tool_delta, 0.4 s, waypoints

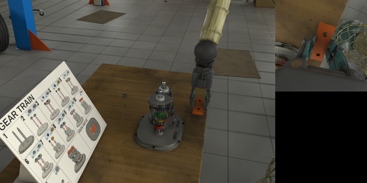R 263 642 1073, 0 100 -1, 97 0 -26, 42. Base. Camera 688, 0 48 88, 100 -1 0

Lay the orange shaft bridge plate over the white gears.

R447478416500500500487 B500500500
